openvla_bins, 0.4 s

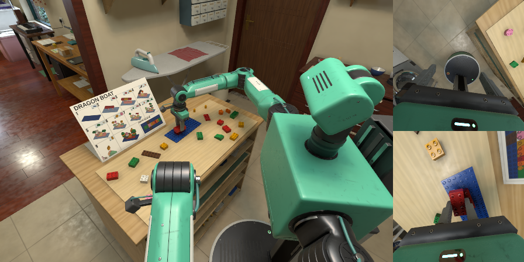R -91 -23 1136, -3 77 64, -61 -52 60, 30. L -48 254 533, -2 76 65, 0 -65 76, 110. Base. Camera 792, 3 -76 -65

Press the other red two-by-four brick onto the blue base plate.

155 97 178 129 93 99 49 128 128 128 128 128 128 255 128 128 128
